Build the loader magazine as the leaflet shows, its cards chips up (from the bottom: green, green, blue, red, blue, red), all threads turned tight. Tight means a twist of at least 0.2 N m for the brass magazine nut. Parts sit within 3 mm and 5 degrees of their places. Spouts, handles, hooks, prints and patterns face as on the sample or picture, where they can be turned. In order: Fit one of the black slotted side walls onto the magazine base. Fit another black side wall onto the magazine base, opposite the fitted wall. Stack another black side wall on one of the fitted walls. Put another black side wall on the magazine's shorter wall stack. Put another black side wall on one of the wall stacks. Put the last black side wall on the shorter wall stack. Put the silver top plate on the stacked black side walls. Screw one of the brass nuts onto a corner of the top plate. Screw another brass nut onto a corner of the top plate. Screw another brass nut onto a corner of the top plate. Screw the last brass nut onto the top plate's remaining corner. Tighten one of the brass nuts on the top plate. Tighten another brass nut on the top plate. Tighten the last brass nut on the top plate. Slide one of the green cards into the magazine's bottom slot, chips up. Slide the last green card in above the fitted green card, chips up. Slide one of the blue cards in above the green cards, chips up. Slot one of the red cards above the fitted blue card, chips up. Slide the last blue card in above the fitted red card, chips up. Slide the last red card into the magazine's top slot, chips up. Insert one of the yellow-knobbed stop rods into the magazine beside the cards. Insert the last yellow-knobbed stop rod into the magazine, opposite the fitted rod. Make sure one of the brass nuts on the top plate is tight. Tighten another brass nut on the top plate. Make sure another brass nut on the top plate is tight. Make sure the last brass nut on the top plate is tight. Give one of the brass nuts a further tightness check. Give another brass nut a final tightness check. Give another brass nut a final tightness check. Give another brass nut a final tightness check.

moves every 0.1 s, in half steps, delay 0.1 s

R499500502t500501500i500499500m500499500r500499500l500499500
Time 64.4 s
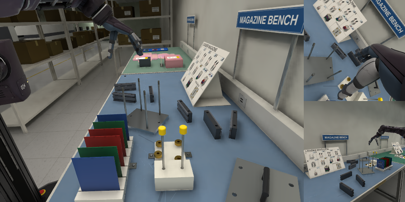C525 R477526397500600500593500536080t513490603i518589604m503590605r489590602l476588586e422489330

R496508515500496500500t500512501i500488501m500488500r500488500l500491504
R489522535500490500500t500511501i500486501
R480540561500480500500t500514500i500487500m500488500r500489500l500492504
R476556582500474500500t500512500i500489500m500488500r500489500l501487503
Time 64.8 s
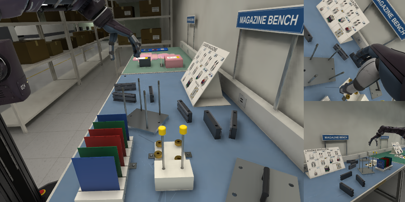C525 R475529402500600500591500541061t513502604i518575605m503578605r489578602l476579590e423490332

R471568596500468500500t500513500i500488500m500488500r500488500l501490502
R472572602500468500500t500506500i500495500m500489500r500489500e539502559
R469574605500466500500t500505500i500495500m500495500r500495500l500496500e540504568
R468576606500466500500t500499500i500499500m500500499r500497500l500496500e542510575
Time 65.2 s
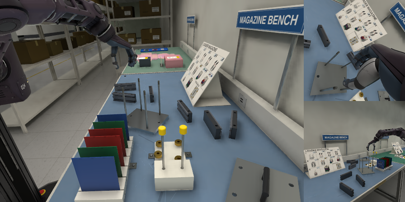C525 R470543420500600499581501559039t513513604i518565605m503564605r490565602l477568592e431490343

R468576606501464498500t501509499i500494499m500499499e542518577
R468576606501464498500t500499500i500499500m500499500
R469576608503464500500t500510499i500495499m500496500
R469574608502466501500t499499500i500502500m500499500
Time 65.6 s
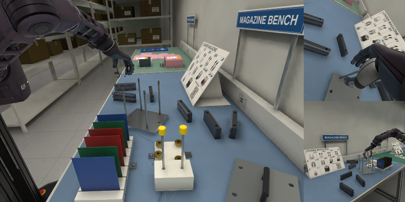C525 R464557440500600499565500576033t513517604i518561605m503563605r490564602l477565592e439494358

R469576608500466500500t500499500
R469574605501466498500e524542596
R469574602501466498500
R471570599501468498500
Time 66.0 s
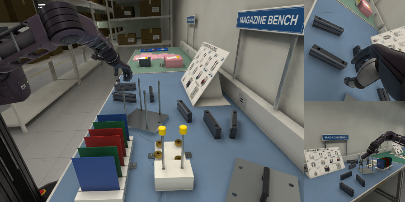C525 R459571460500600499546501589034t513516604i518563605m503563605r490564602l477565592e444502377

R476560587501472498500
R481550573501476498500
R487530547501486498500
R492514522
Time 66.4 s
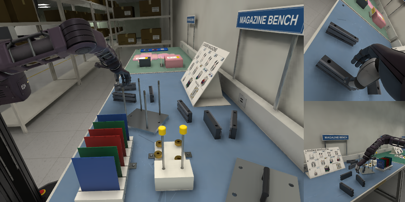C525 R455582474500600500532500595034t513516604i518563605m503563605r490564602l477565592e444511390

R498502506500498500500
hold
hold
R497498500
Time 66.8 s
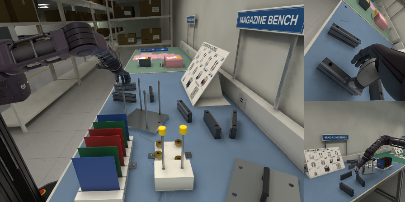C525 R455582475500600500531500595034t513516604i518563605m503563605r490564602l477565592e444512391

R497502500
R498516499
R498536499501500498500e507534498
R498554499e510552495
R498560499e507552501
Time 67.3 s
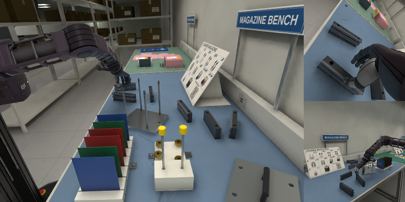C525 R455586474500600500531500595034t513516604i518563605m503563605r490564602l477565592e445517390

R498556499
R497546500
R497526500
R497510500
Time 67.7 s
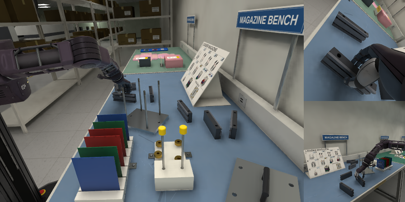C525 R455596474500600500531500595034t513516604i518563605m503563605r490564602l477565592e446523391

hold
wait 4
R496498502
hold
hold
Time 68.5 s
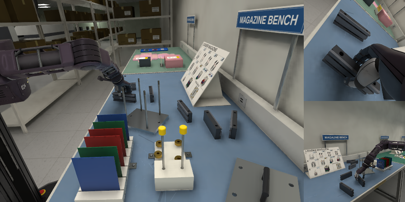C525 R454597474500600500531500595034t513516604i518563605m503563605r490564602l477565592e446523391

hold
Rt500504500i500496500m500496500r500495500l500496500
hold
Rt500504500i500496500m500496500r500495500l500496500
Rt500504500i500496500m500496500r500494500l500496500
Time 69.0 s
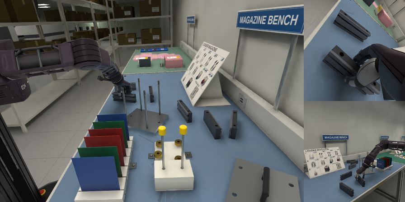C525 R454597474500600500531500595027t513519604i518559605m503559605r490559602l477562592e446523391

Rm500496500r500494500l500496500
Rt500503500i500496500m500496500r500494500l500495500
Rt500503500i500496500m500496500r500494500l500495500
Rt500504500m500496500r500499500l500495500
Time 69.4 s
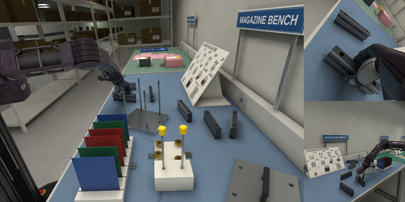C525 R454597474500600500531500595020t513522604i518555605m503555605r489553603l477556592e446523391

Rt500499500i500496500m500496500l500495500
Rt500502500i500501500m500501500r500498499
Rt500507498i500498499m500500499r500498499
Rt500510498i500498499
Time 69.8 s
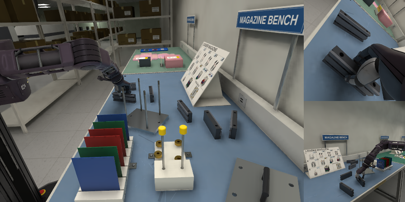C525 R454597474501600500531500595019t513522605i518554605m503554605r489552602l477551592e446523391

Ri500496499m500498500
Rm500498500
Rt500507498
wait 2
R497480500
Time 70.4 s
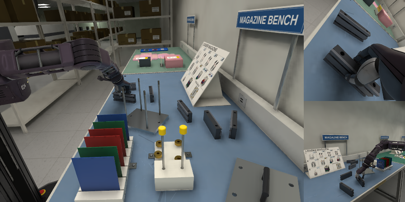C525 R454597474501600500531500595018t513523604i518555605m503554605r489552602l477551592e446523391

R497460500
R499438502
R496428502
R497432503
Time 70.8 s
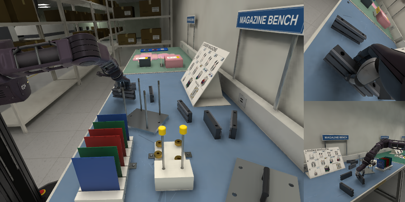C525 R454587474501600500531500595018t513523604i518555605m503554605r489552602l477551592e446518390

R497444500
R497468500
hold
hold
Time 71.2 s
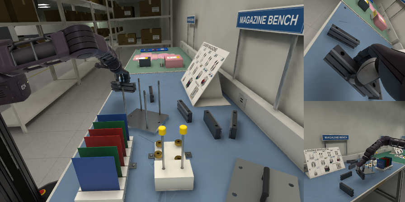C525 R454580474500600500531500595018t513523604i518555605m503554605r489552602l477551592e445513389

hold
Rt499507499m500498499 B502496503
B508486512
B516472525
B524460535
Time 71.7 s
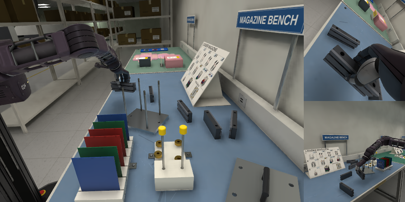C525 R455580475501600500529500596018t513523605i518554605m503553605r489552602l477551592e450513388

B527454539
B526455537
B521464531
B513478519
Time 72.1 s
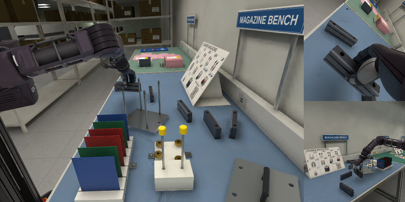C525 R465581473500600500519500598018t513523605i518554605m503553605r489552602l477551592e467513387

hold
hold
hold
hold
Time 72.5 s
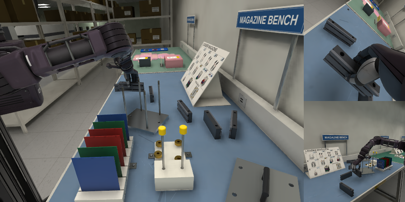C525 R465580474501600500516500599018t513523605i518554605m503553605r489552602l477551592e469513388

hold
hold
hold
hold
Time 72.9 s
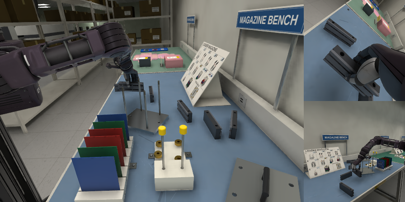C525 R466580473500600500516500599018t513523605i518554605m503553605r489552602l477551592e469513388

R505480488500502500500
R513460475500504500500
R523434457500508500500
R528420445500510500500
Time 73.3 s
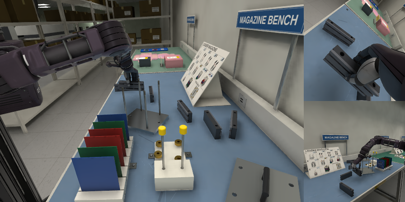C525 R468576471500600500518500598018t513523605i518554605m503553605r489552602l477551592e470510383

R534406437500512500500
R537404432498512499500
R540410424498512499500
R547420417498512499500e493466413
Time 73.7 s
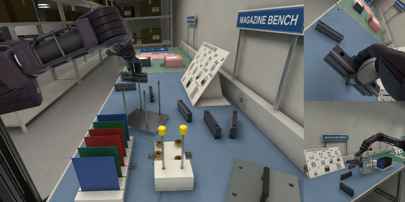C525 R475559459501600500526499597018t513523605i518554605m503553605r489552602l477551592e470501368

R552434408500514500500e492478407
R556448403500514500500e491490406
R552466405500512500500e491504411
R549480413498510499500e491510424
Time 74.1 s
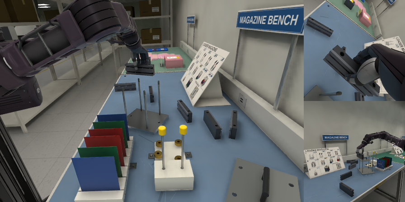C525 R485548441501600501534499594018t513523605i518554605m503553605r489552602l477551592e469499350

R536498436e494512445
R521512463499504502500
R506514487499502502500
R500508497
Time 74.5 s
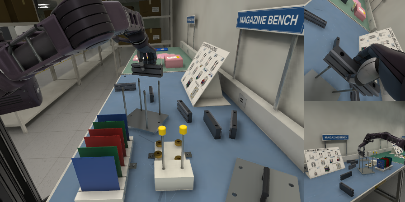C525 R492548430500600500538500593018t513523605i518554605m503553605r489552602l477551592e468501343

hold
R497498500t498508498
hold
R499500502498500499500
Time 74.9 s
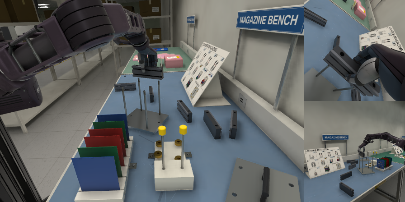C525 R492549429500600500538500593018t513523605i518554605m503553605r489552602l477551592e468501343

R497504503497502500500
R497510503496502499500
R497512503496502499500
R496512502
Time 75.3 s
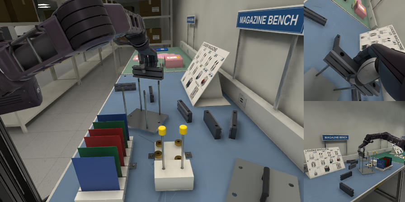C525 R492550430501600498539501592018t512523605i518554605m503553605r489552602l477551592e468501344

R496510502
R497512500
R497512500
R497512500
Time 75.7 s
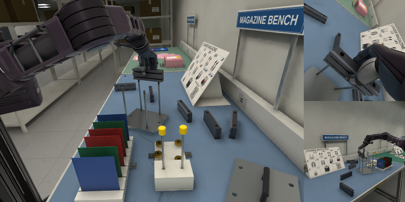C525 R492552430501600498539502592018t512523605i518554605m503553605r489552602l477551592e469502344

Rt500508498
R499502502
hold
hold
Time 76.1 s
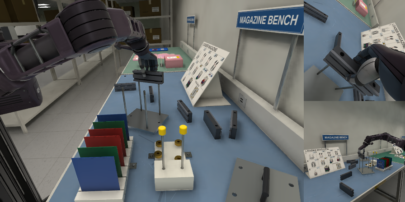C525 R492554430501600498539502592018t513523605i518554605m503553605r489552602l477551592e469503344

hold
R497524500
R497548500
R497572500
R499578502e509526505
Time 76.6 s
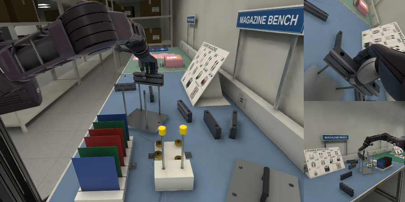C525 R492560430501600497539502592018t513523605i518554605m503554605r489552602l477551592e470506344

R497582500
R497582500500500500500
R499580502
R500582500
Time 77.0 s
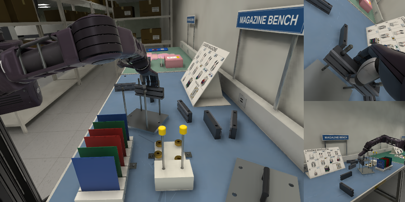C525 R492575430500600497539502592018t513523605i518554605m503553605r489552602l477551592e472512346

R499576502
R498570499
R499554502
R499534502
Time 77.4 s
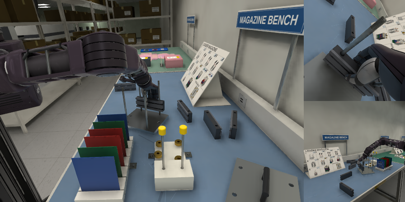C525 R492590430500600498539502592018t513523605i518554605m503553605r489552602l477551592e474520348

R497516500
hold
hold
hold
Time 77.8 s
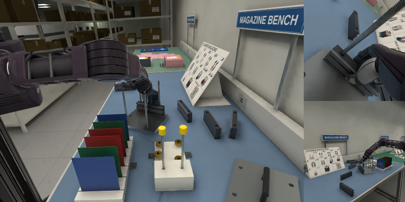C525 R492593430500600498539502592019t513522605i518555605m503554605r490552602l477551592e474521349

Rt500504499i500498500m500499500r501500500
Rt500499500i500499500m500499500r500499500
Rt500498500i500502500m500502500r500502500l500502500
Rt500496500i500504500m500504500r500504500l500505500
Rt500492500i500509500m500509500r500510500l500513500
Rt500494500i500507500r500510500
Ri500504500l500509500
Rt499500500
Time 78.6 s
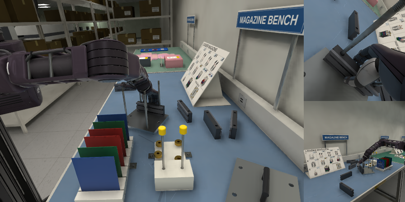C525 R492593430500600498539502592034t513515605i518563605m503562605r489562602l477563592e474521349

hold
hold
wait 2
R499486502
R499462502
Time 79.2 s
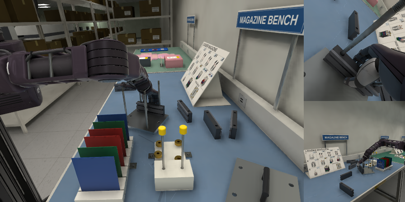C525 R492593430500600497539502592034t512515605i518563605m503563605r489564602l477566592e474521349

R499428502e492454491
R497402500
R496382502
R494378500
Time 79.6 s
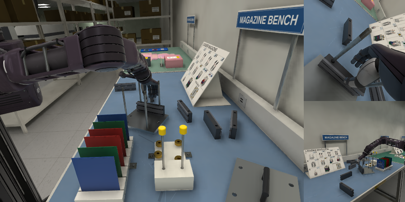C525 R492576430501600498539502592034t512515605i518563605m503563605r489564602l477566592e472512346

R497374500
R500374500500502500500
R522398490500512500500
R554446473500528500500e489478488
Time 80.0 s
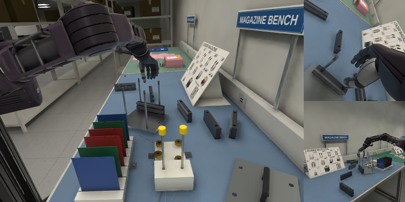C525 R493554429501600498541502591034t512515605i518563605m503563605r489564602l477566592e469503344

R587496456500542500500e495496488
R599530448500548500500
R602548447501550498500
R601554449501552498500
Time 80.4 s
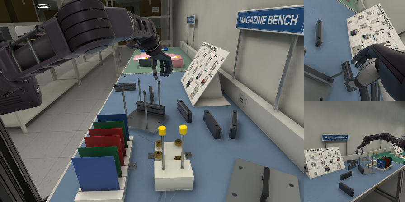C525 R511556420500600498566502575034t512515605i518563605m503563605r489564602l477566592e469504342

R599556450501552498500
R599556450500550497500
R601556449500550497500
R599556448500550497500
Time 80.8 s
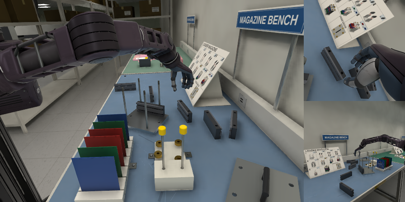C525 R530567410499600499587501550034t512515605i518563605m503563605r489564602l477566592e471510345

R599556448500550497500
R597556451500548497500
R589550457500546497500
R575542464501540498500
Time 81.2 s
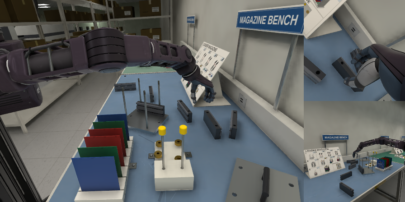C525 R549577401499600499598501521034t512515605i518563605m503563605r489564602l477566592e474518354

R552528476500528497500
R524514487
R505504497
hold
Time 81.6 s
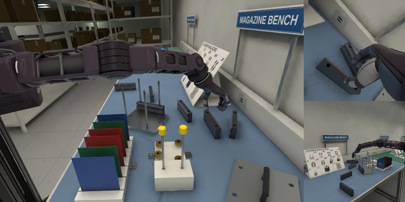C525 R556581397500600499600500508034t512515605i518563605m503563605r489564602l477566592e475523361

hold
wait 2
R496498502
R495498503
hold
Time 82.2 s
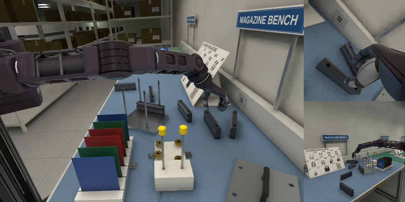C525 R556581397500600499600500509034t512515605i518563605m503563605r489564602l477566592e475523361

hold
hold
R497514500
R497534500503500500500
R499556502
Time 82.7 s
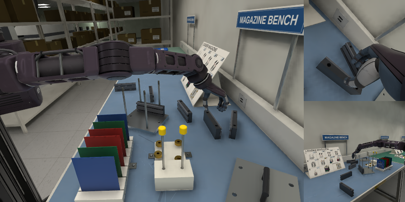C525 R555584398500600500600500509034t512515605i518563605m503563605r489564602l477566592e475525361

R499562502
R499560502
R497548500
R497528500
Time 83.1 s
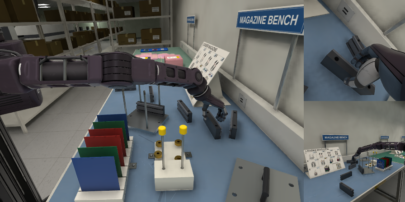C525 R556595398500600500600500509034t512515605i518563605m503563605r489564602l477566592e475532364

hold
R496498502
hold
hold
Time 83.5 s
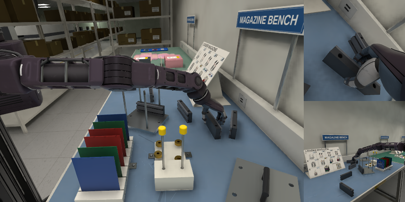C525 R555597398500600500600500509034t512515605i518563605m503563605r489564602l477566592e475533364

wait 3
R497496500
hold
hold
R497498500
hold
hold
Rt500507500i500495500m500495500r500495500l500497500
hold
Rt500506500i500495500m500495500r500495500l500497500
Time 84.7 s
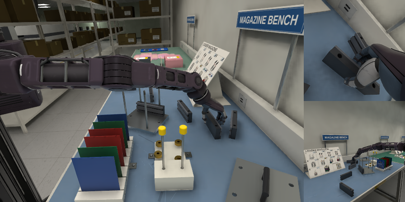C525 R556596398500600500600500509029t512519605i518561605m503560605r489561602l477564592e475533364

R497498500t500505500i500495500m500495500r500495500l500496500
Rt500505500i500495500m500495500r500495500
Rt500505500i500495500m500495500r500495500l500496500
Rt500502499i500499500m500499500r500494500l500493500
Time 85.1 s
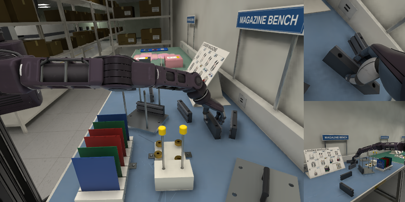C525 R556596398500600501600500509019t512523605i518556606m503555605r490555602l476560592e475533364

Rt501507498i500497499l500492500
Rt501510497i500496499m500499499r500499499
Rr500498499
Rt500510497m500498499l501498500
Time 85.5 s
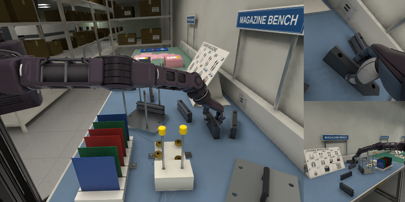C525 R556596398500600500600500509018t513524605i518555606m503555605r489553602l476552592e475533364

Rt500509498i499495499r500499500
hold
hold
R497478500
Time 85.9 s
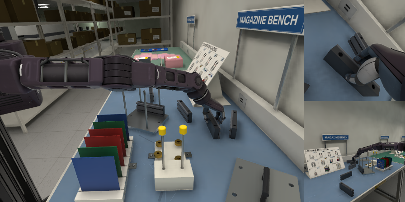C525 R556596398500600500600500509018t513524605i517555606m503554605r489553602l477551592e475533364

R494454500
R487422502500496500500e499442473
R473404504500490500500e496424458
R444400505500478500500t499509498i500494498l499500499e489418426
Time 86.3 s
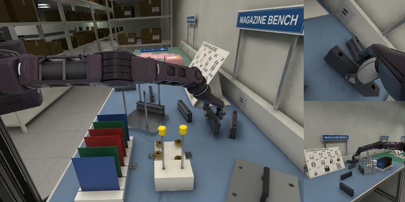C525 R555587398500600500599500510018t513524605i517555606m503554605r489553602l477551592e475524359

R415410507500468500500e482436401
R394422508500458500500
R386428511500454500500
R383434511499452502500
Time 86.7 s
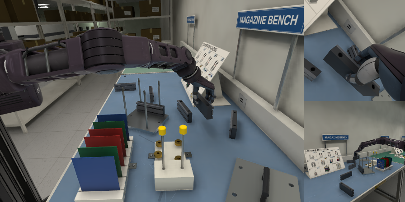C525 R539571399501600501595499531018t513524605i517555605m503554605r489553602l476551591e471513341

R382436513499452502500
R380436512499452502500
R383436511502452501500
R383434511502452501500
